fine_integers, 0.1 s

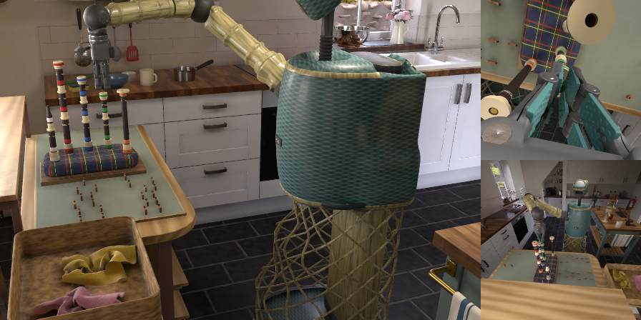R 775 -277 318, 0 0 -100, 10 -99 0, 8. Base. Camera 724 1599 741, -22 -91 -36, -97 23 1
77488,-27747,31811,31330,1647,-5,751,0,0,0

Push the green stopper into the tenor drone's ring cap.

77515,-27709,31055,31333,1652,17,0,13,0,7
